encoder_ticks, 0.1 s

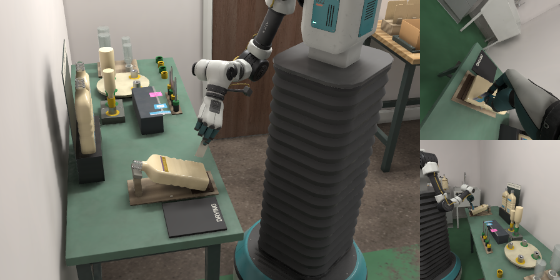R joints 0 19 113 -152 73 134, 423 -171 143, 22 -28 -93, 69 72 -5, 0, tips 15 40 124, 17 52 125, 6 44 68, -10 42 60, -21 40 55. Torso joints 428. Base. Camera 1414 731 987, -63 -56 -53, -67 74 1
2043,2262,3334,316,2878,3578,0,15,40,124,17,52,125,6,44,68,-10,42,60,-21,40,55,428,0,0,2048

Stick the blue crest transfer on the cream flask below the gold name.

2045,2264,3332,318,2879,3578,0,15,42,123,18,50,124,6,44,67,-10,42,59,-21,40,55,428,0,0,2048
